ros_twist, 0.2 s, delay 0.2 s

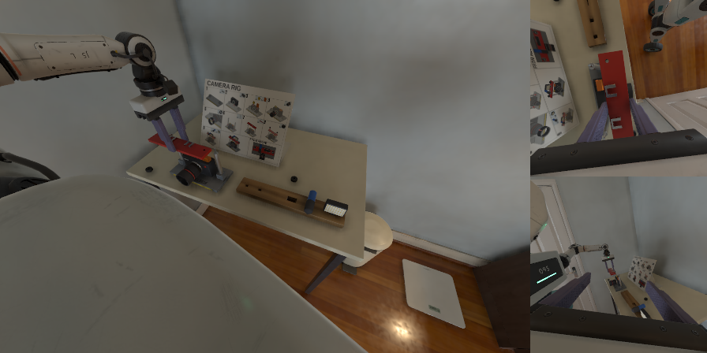R 434 -165 1195, 2 100 -7, 94 -4 -34, 128. L 332 574 997, 0 -1 -100, -97 -23 0, 50. Base. Head 38 48. Camera 132 49 1362, 53 41 -74, 62 -79 0

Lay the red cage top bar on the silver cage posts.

right_twist: {linear: {x: 0.000, y: 0.000, z: 0.000}, angular: {x: 0.00, y: 0.00, z: 0.00}}
right_gripper: {position: 0.128}
left_twist: {linear: {x: 0.100, y: 0.024, z: -0.012}, angular: {x: 0.01, y: 0.00, z: -0.05}}
left_gripper: {position: 0.040}
cmd_vel: {linear: {x: 0.000, y: 0.000}, angular: {z: 0.00}}
head: {pan: 0.00, tilt: 0.00}
